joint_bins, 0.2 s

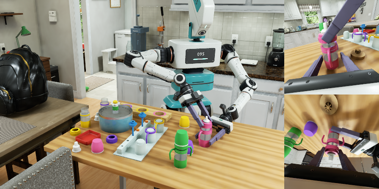R joints 100 51 -113 106 -122 37 -132, 608 -168 127, 64 32 -70, -44 90 0, 58. L joints 54 9 -79 60 -47 10 -79, 611 -168 35, 45 -85 -27, -88 -47 0, 75. Torso joints 400. Base. Camera 1735 -760 715, -92 22 -33, 23 97 0

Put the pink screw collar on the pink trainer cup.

126 128 128 128 124 127 130 97 128 125 129 124 128 129 127 149 128 128 128 128
